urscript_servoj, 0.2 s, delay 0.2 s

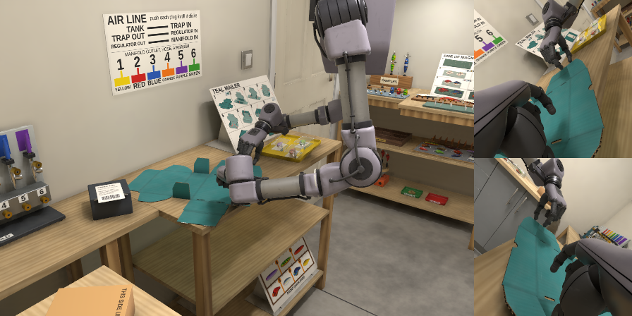R joints -19 14 94 -108 59 85, 323 -131 50, 20 24 -95, 32 90 30, 42, tips 14 6 118, 24 84 119, 5 43 74, -11 40 66, -27 38 59. L joints -18 13 94 -110 61 85, 325 120 51, 20 -24 -95, -31 90 -30, 43, tips 14 -6 118, 24 -84 119, 5 -44 75, -11 -40 66, -27 -38 59. Torso joints 777. Base. Camera 50 1216 638, 21 -90 -38, -97 -23 0
servoj([-0.3337, 0.2522, 1.6427, -1.8930, 1.0357, 1.4914]) # right
rq_move(142) # right
set_thumb([0.014, 0.006, 0.118]) # right
set_index([0.024, 0.084, 0.119]) # right
set_middle([0.005, 0.043, 0.074]) # right
set_ring([-0.011, 0.040, 0.066]) # right
set_little([-0.027, 0.038, 0.059]) # right
servoj([-0.3201, 0.2250, 1.6425, -1.9238, 1.0594, 1.4898]) # left
rq_move(141) # left
set_thumb([0.014, -0.006, 0.118]) # left
set_index([0.024, -0.084, 0.119]) # left
set_middle([0.005, -0.044, 0.075]) # left
set_ring([-0.011, -0.040, 0.066]) # left
set_little([-0.027, -0.038, 0.059]) # left
set_torso([0.777])
set_base([0.000, 0.000, 0.0000])

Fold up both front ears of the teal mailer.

servoj([-0.4053, 0.1612, 1.7612, -1.9741, 0.8676, 1.7370]) # right
rq_move(158) # right
set_thumb([0.018, 0.013, 0.116]) # right
set_index([0.025, 0.084, 0.119]) # right
set_ring([-0.011, 0.040, 0.067]) # right
set_little([-0.027, 0.038, 0.060]) # right
servoj([-0.3895, 0.1357, 1.7567, -2.0002, 0.8969, 1.7367]) # left
rq_move(159) # left
set_thumb([0.018, -0.013, 0.116]) # left
set_index([0.025, -0.084, 0.119]) # left
set_ring([-0.011, -0.040, 0.067]) # left
set_little([-0.027, -0.038, 0.060]) # left
set_base([0.000, 0.000, 0.0004])
